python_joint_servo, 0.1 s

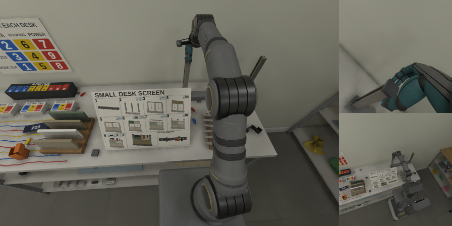R joints -7 29 -8 65 5 50 -2, 631 24 289, -1 0 -100, 100 0 -1, 41, tips 13 13 105, 18 66 106, 3 66 105. Torso joints 581. Base. Camera 13 154 694, 59 -4 -81, -6 -100 0
arm.servo_j([-0.114, 0.505, -0.145, 1.136, 0.090, 0.872, -0.027])
arm.gripper.move(0.041)
arm.move_thumb(0.013, 0.013, 0.105)
arm.move_index(0.018, 0.066, 0.106)
arm.move_middle(0.003, 0.066, 0.105)
torso.move(0.581)
base.move(0.000, 0.000, 0.000)

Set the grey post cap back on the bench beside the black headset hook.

arm.servo_j([-0.110, 0.506, -0.144, 1.134, 0.092, 0.872, -0.031])
arm.gripper.move(0.043)
arm.move_thumb(0.013, 0.012, 0.105)
arm.move_index(0.018, 0.067, 0.106)
arm.move_middle(0.003, 0.067, 0.105)
